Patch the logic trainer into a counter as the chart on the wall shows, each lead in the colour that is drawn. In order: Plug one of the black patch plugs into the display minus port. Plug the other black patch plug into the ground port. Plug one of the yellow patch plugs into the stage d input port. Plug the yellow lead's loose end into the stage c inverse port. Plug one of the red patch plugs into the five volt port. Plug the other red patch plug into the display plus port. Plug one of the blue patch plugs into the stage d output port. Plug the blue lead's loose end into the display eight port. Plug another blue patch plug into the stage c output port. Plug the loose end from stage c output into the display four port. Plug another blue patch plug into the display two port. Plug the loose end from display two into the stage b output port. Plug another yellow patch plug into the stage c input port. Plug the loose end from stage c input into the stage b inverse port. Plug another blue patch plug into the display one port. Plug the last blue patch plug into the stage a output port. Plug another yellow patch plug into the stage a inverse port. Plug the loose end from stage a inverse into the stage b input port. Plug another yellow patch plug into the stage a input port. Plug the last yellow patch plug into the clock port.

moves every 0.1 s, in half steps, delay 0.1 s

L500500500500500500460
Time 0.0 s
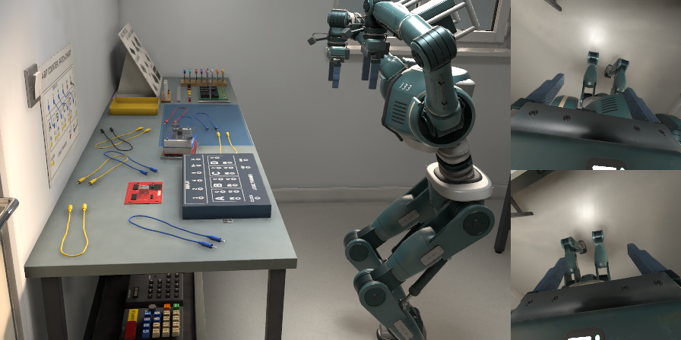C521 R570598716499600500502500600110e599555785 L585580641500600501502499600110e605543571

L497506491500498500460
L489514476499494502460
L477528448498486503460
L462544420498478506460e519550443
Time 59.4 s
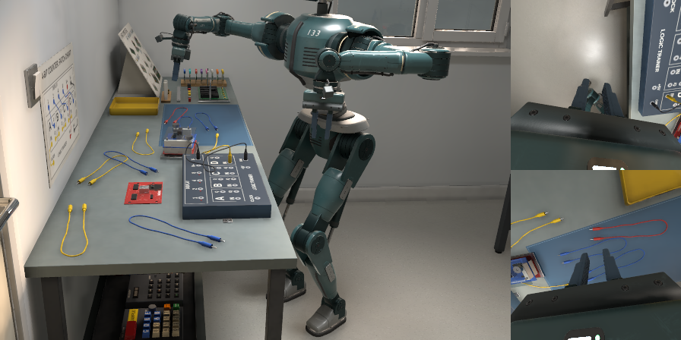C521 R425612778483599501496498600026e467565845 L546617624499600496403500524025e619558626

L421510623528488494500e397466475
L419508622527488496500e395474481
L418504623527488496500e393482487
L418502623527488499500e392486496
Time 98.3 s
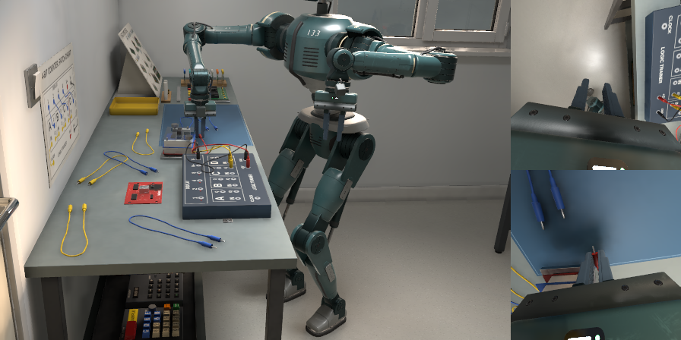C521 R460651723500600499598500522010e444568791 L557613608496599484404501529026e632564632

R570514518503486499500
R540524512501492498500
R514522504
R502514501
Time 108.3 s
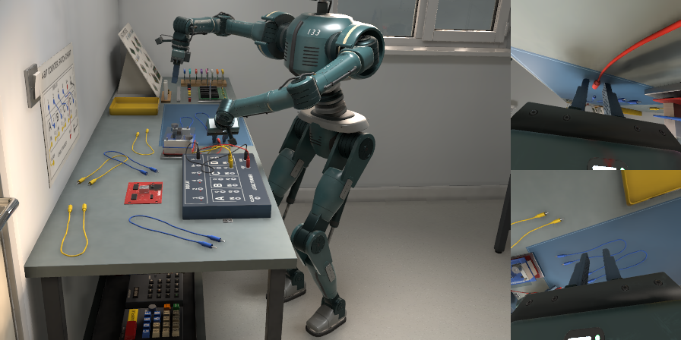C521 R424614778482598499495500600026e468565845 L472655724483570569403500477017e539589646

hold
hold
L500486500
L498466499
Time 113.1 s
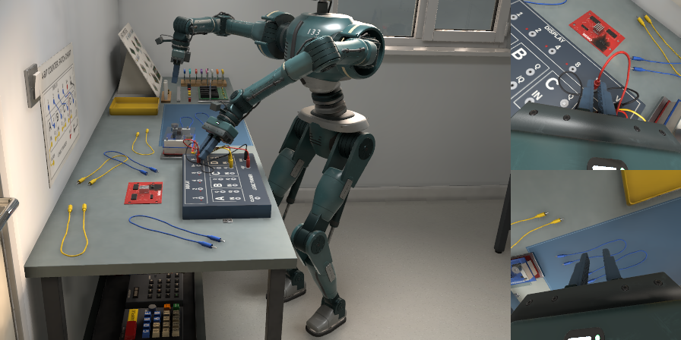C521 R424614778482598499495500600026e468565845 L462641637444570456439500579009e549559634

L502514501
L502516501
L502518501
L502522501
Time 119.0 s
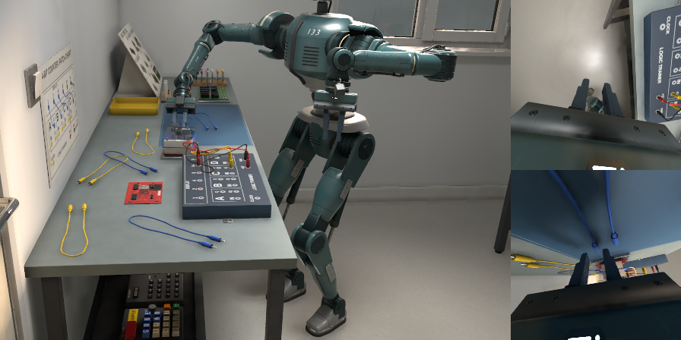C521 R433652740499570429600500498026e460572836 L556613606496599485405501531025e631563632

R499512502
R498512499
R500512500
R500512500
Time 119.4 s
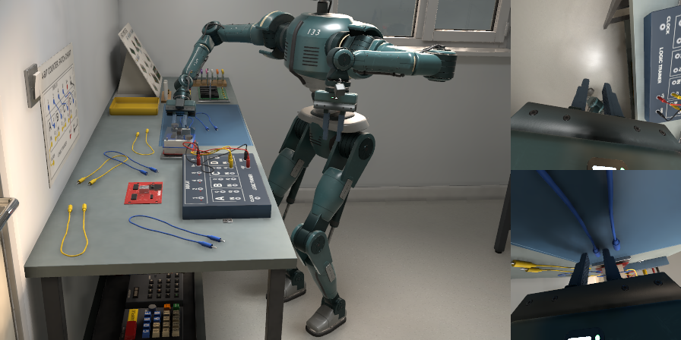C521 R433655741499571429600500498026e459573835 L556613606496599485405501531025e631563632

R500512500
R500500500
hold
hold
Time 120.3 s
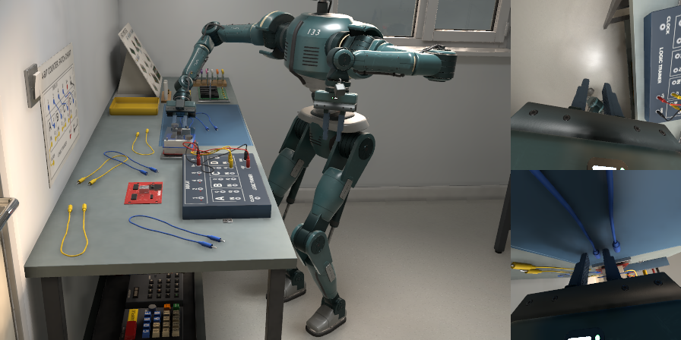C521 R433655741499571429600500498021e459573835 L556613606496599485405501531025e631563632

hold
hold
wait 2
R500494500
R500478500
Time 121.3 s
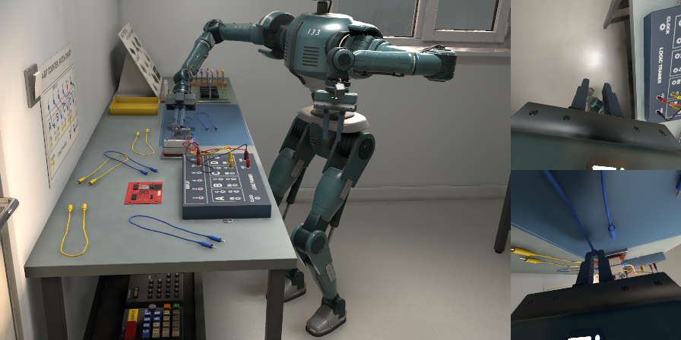C521 R434643740501572431600500502010e462569839 L556613606496599485405501531025e631563632

R547394452534450506500
R554410440541440510500e441456408
R560430434543436514500e437444379
R561450430542436520500
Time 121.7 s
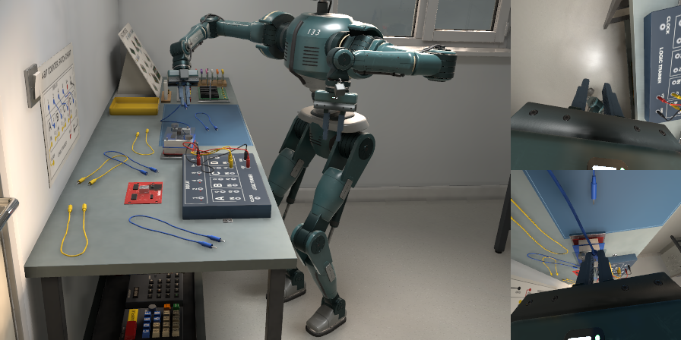C521 R444622729517587454593501537010e451560822 L556613606496599485405501531025e631563632

R560464427538434525500
R557478425536436529500
R555486421531436533500
R554492418526436537500
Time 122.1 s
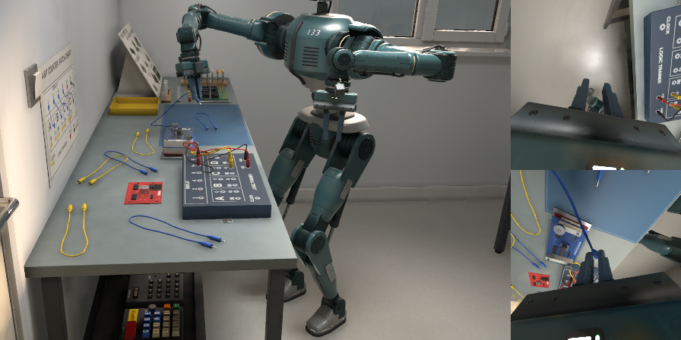C521 R457615711511599491562500578010e445550790 L556613606496599485405501531025e631563632

R554496416521436540500e529456349
R550498413517436543500
R550498411512436544500
R550500411507436543500
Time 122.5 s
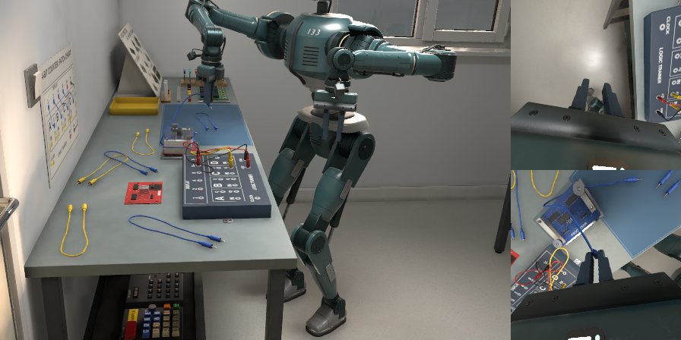C521 R466614695485599504526500597010e453542760 L556613606496599485405501531025e631563632

R549502408503436545500
R546504408496436545500
R545508410492436545500
R541516417486436543500
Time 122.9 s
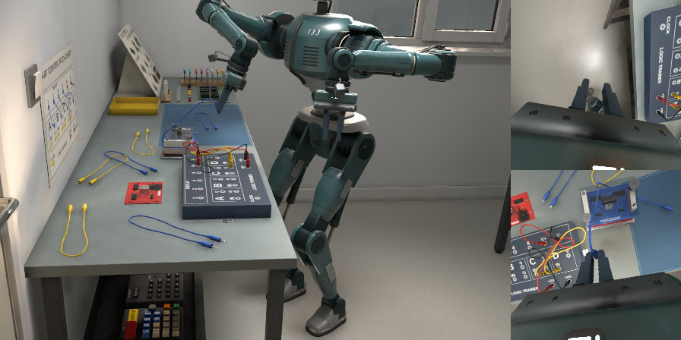C521 R477615674452587487474500597010e467540741 L556613606496599485405501531025e631563632

R534536427482440538500
R521574447483452529500
R505600460487466520500
R478588464492482509500e492574483
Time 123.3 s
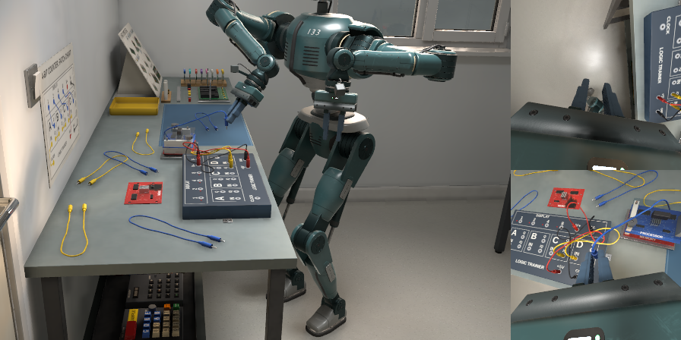C521 R483625663443573462444500583010e473546731 L556613606496599485405501531025e631563632

R457558464e482562498
R456528473e486538503
R472510481
R488502489
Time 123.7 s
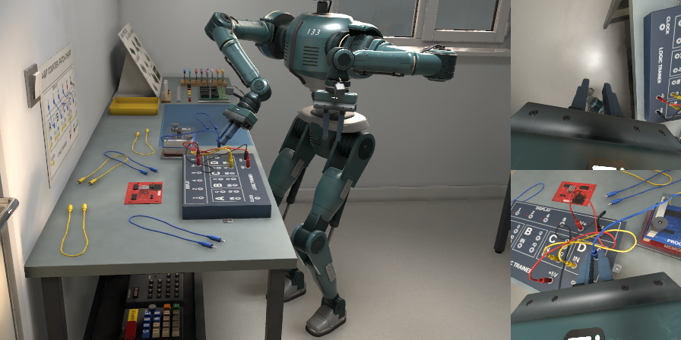C521 R476636656444571457440500580010e471555731 L556613606496599485405501531025e631563632

hold
hold
hold
hold
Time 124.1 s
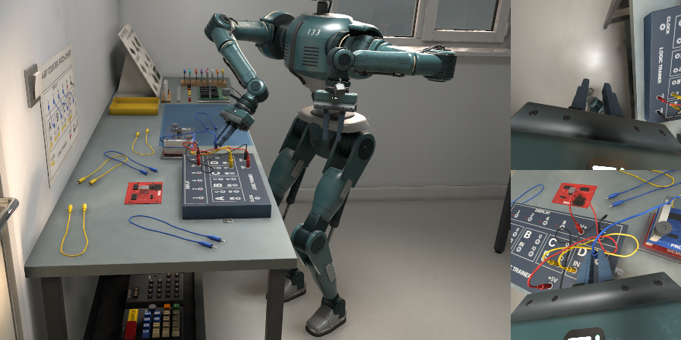C521 R475636655444571457440500580010e471555731 L556613606496599485405501531025e631563632

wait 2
R503508499
R507516500
R507520500
R503516499
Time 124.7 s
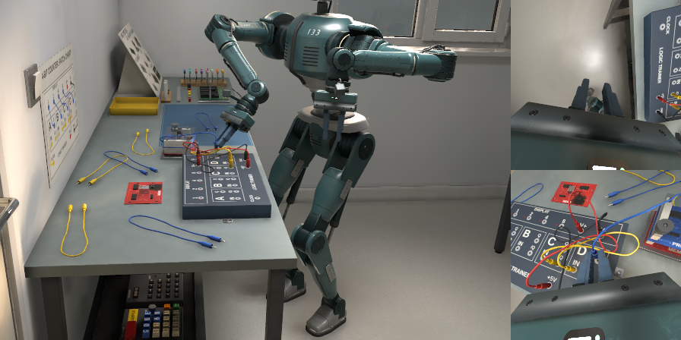C521 R475638655444571457440501580010e472557730 L556613606496599485405501531025e631563632

R500512500
R500508500
R500508500
R500510500e497514501
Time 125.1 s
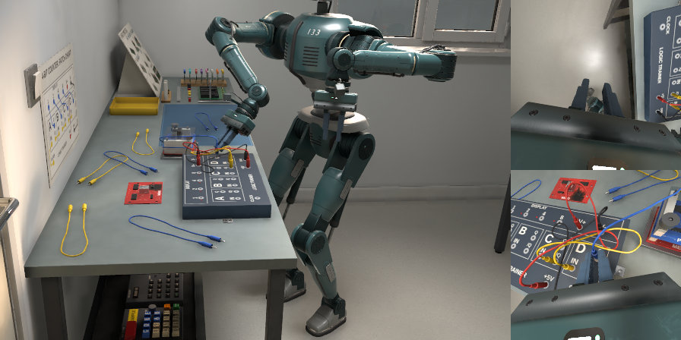C521 R476640655444571457440500580010e472558730 L556613606496599485405501531025e631563632

Re497514501
hold
hold
hold
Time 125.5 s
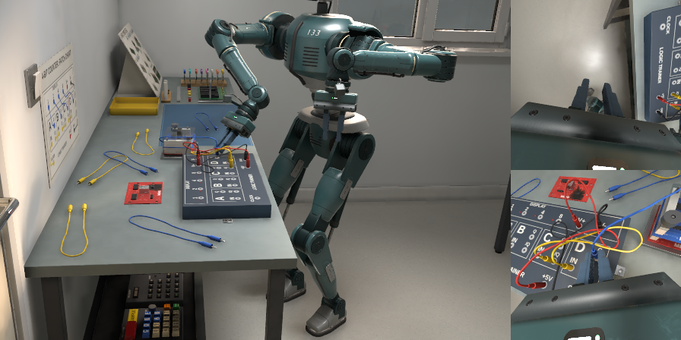C521 R476641655444571457440500580010e471560730 L556613606496599485405501531025e631563632

hold
R500504500
R500508500
R500512500
R502514501
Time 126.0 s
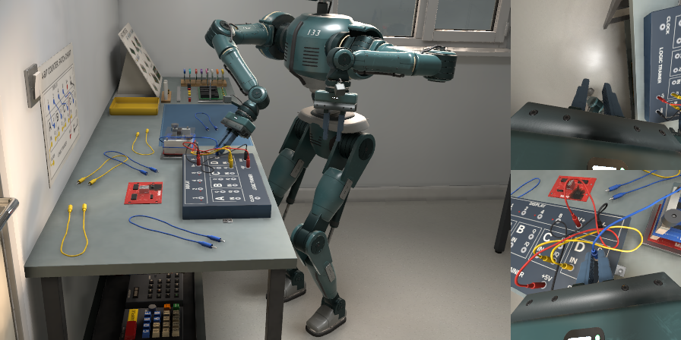C521 R476642655443571457440501580010e472561730 L556613606496599485405501531025e631563632

R502514501
R502518501
R501520503
R501522503
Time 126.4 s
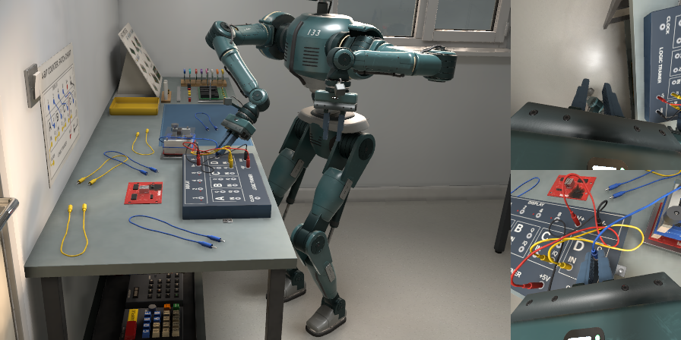C521 R476644655443570457440501580010e472562729 L556613606496599485405501531025e631563632

R502522504
R502528504
R502532504
R498502499501500498500
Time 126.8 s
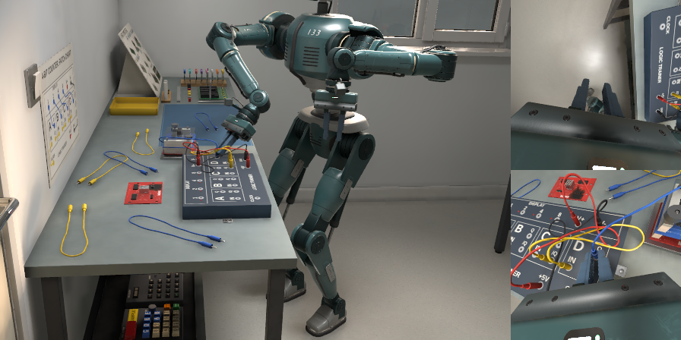C521 R476644655441568456440501580010e472563729 L557613606496599485405501531025e631563632

R500502500503500495500
hold
hold
hold
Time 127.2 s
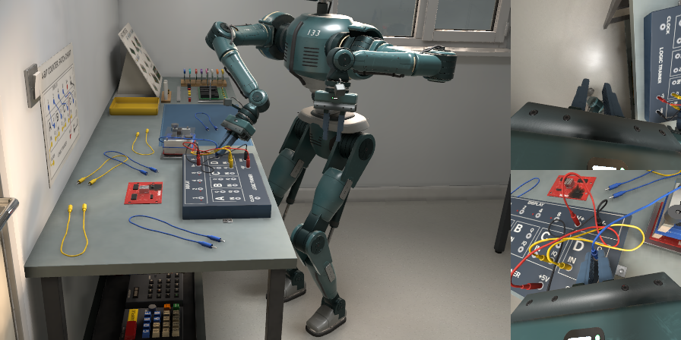C521 R476644655443570457440501580010e472562729 L556613606496599485405501531025e631563632

hold
R502502501503500499516
R501502503504500498500
hold
hold
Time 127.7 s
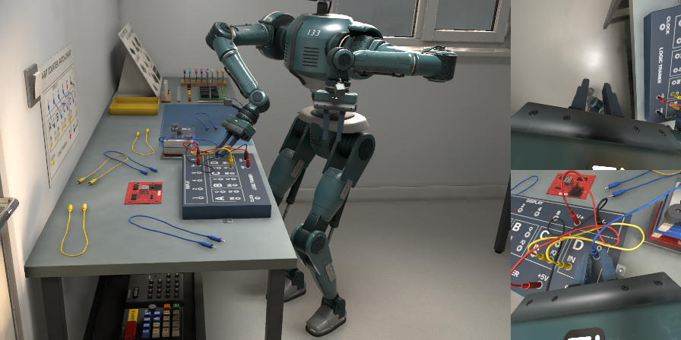C521 R476644655443571458440500580026e472562729 L556613606496599485405501531025e631563632

R502498501
R512486508
R524470518502500501500
R539440528505500496500
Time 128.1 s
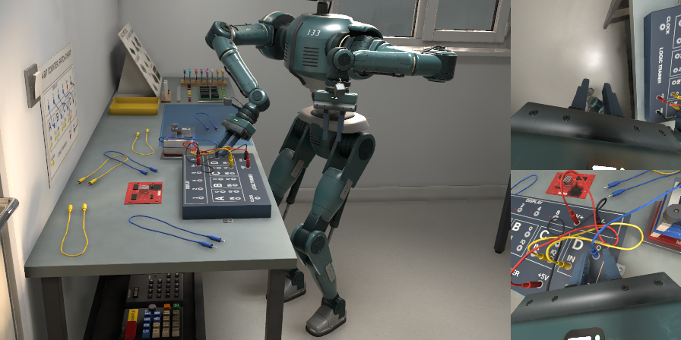C521 R477642656443571458440500580026e472559730 L556613606496599485405501531025e631563632

R547414534511500488500
R541404529516500479500
R526412519519500474500
R513434509517500478500
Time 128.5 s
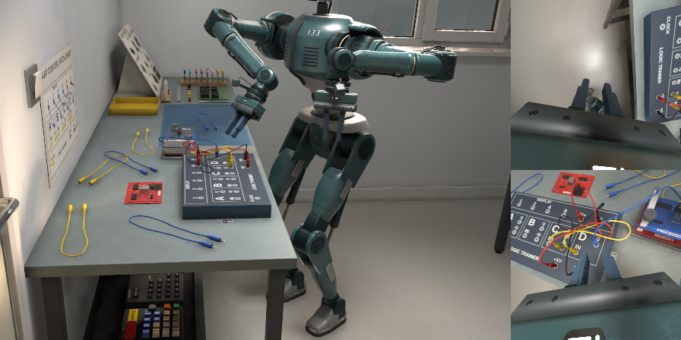C521 R485625662451579464440499580026e469547735 L556613606496599485405501531025e631563632

R508456506510500485500
R505480503504500493500
hold
hold
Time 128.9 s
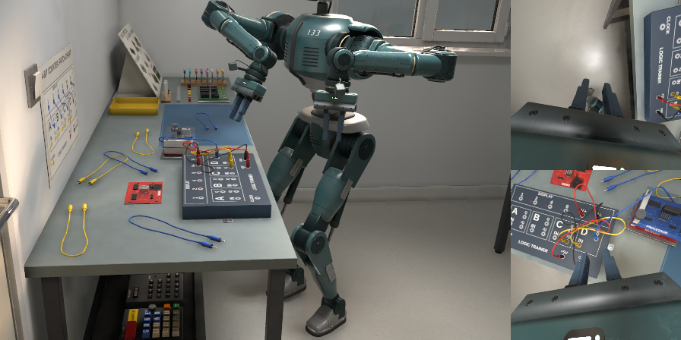C521 R487617663458585469440500580026e468544737 L556613606496599485405501531025e631563632

hold
hold
B503503500
B508509500
B514517500
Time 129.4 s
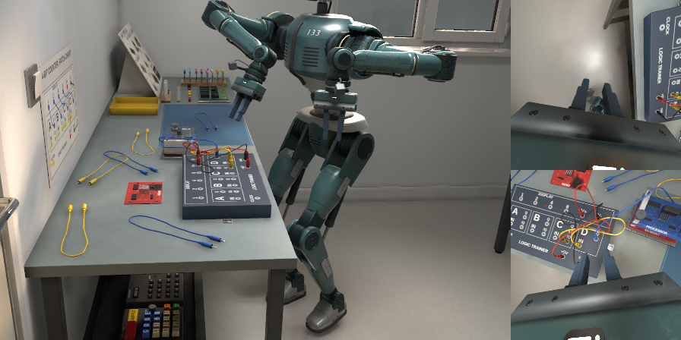C521 R486617662458585469440500580026e468544735 L556613605496599485405501531025e631563630

B520524500
B525529499
B528532499
B530534499
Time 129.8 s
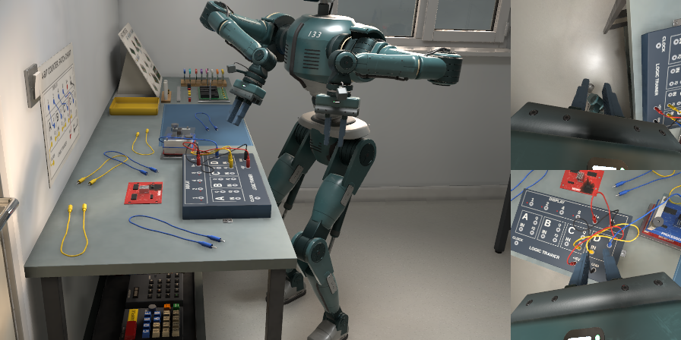C521 R486617647458585469440500580026e467544721 L555613589496599485405501531025e630563615

B531535500
B531536500
B529534500
B526530499
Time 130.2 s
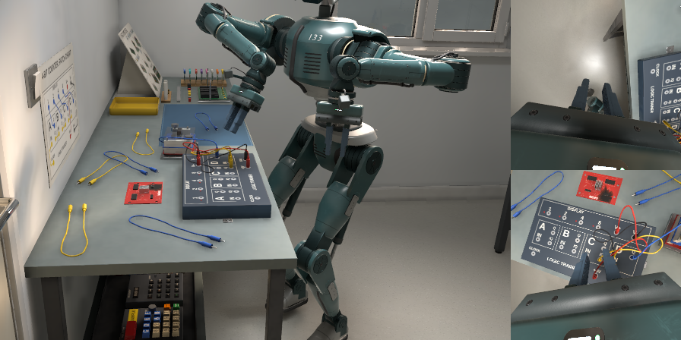C521 R484617627458585469440499580026e466544701 L554613570496599485405501531025e629563596

B522526499
B517520499
B512514500
B506507500
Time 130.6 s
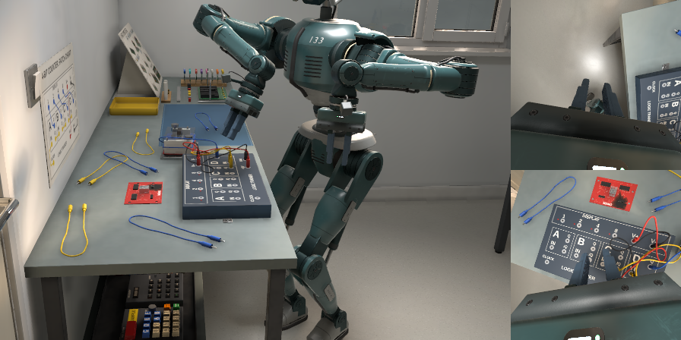C521 R484617616458585470440499580026e465544690 L553613558496599485405501531025e628563584

hold
hold
hold
hold
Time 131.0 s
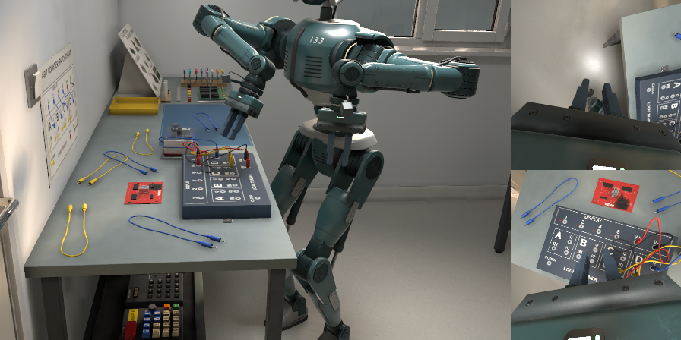C521 R484617615458585469440500580026e465544689 L553613558496599485405501531025e628563583

hold
hold
R493502517503502495500
R485504541508506488500
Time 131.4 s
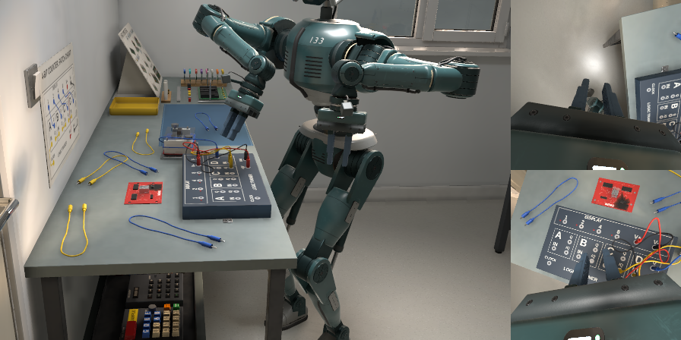C521 R483617616459586470441500581026e464544690 L553613558496599485405501531025e628563583

R472508575514510478500
R463510603521512468500
R455508622523514465500
R454506628523516462500
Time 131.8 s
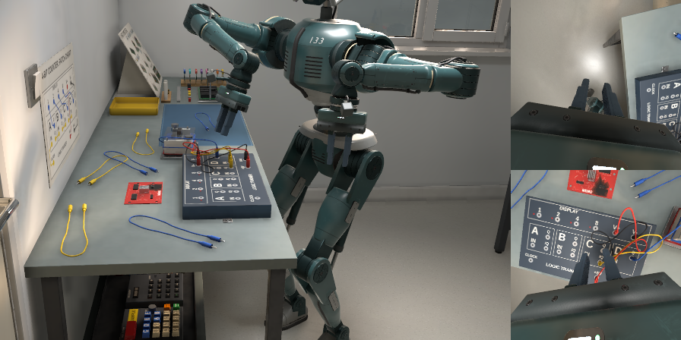C521 R476619636475595484448500585026e453546706 L553613558496599485405501531025e628563583

R454504628521516461500
R454502628520516463500
R454502628520514463500e471518627
R455500626518514462500e484518626
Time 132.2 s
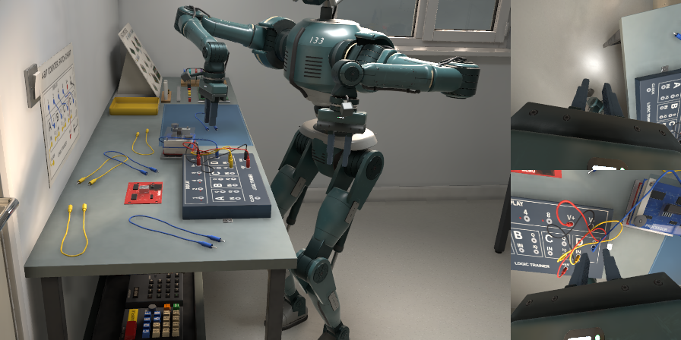C521 R466620662500600499457501590026e443550732 L553613558496599485405501531025e628563583

R455500626517514463500
R455500626517514463500
R452504627515514462500
R451508624514514461500
